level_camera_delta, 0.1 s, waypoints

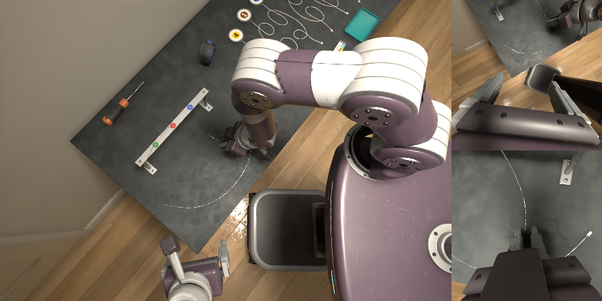R 14 877 234, -40 91 13, 36 2 93, 20. L -46 635 -73, 3 94 35, 98 -10 19, 94. Camera 1719, 1 97 23, 100 -1 0

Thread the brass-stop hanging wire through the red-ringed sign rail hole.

R497499501500500500522 L500500500500500500500
